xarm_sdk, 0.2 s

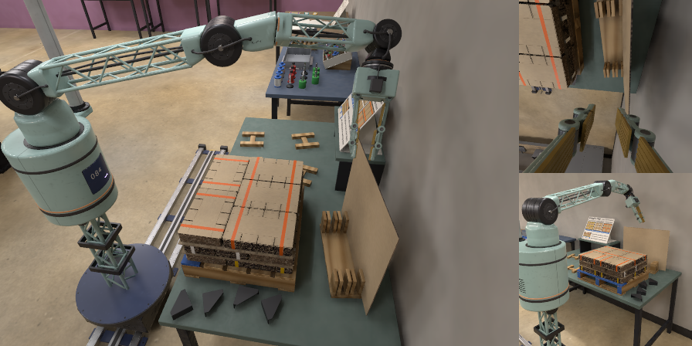R 1105 0 499, -6 -58 -81, 100 -8 -2, 40. Base. Camera 939 -824 1055, -15 76 -63, 99 17 -3
arm.set_servo_cartesian([1105.1, -0.1, 499.2, -178.9, 35.5, 86.2])
arm.set_gripper_position(192)
base.move(0.0, 0.0, 0.0)

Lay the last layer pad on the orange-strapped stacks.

arm.set_servo_cartesian([1127.4, -4.7, 492.2, -180.1, 35.9, 93.9])
base.move(0.1, 0.1, 0.0)
